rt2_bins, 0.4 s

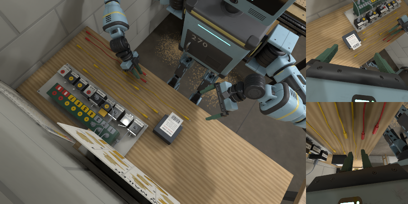R 359 -229 94, 1 63 -78, -97 -18 -16, 25. L 384 153 331, 42 -42 -81, -72 -70 -1, 110. Base. Camera 775 92 1140, -30 -14 -94, -60 79 7

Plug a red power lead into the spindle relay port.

0 114 140 114 122 155 104 197 128 128 128 128 128 128 0 128 128 128
